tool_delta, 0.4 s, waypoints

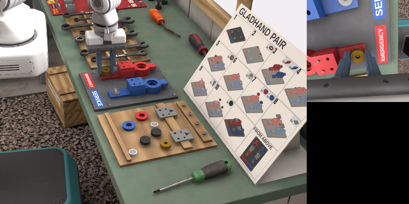R -102 732 1220, 1 100 0, -97 1 -23, 27. Base. Camera 775, 3 57 82, 100 -5 0

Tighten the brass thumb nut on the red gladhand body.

R500501500500500612494 B500500500
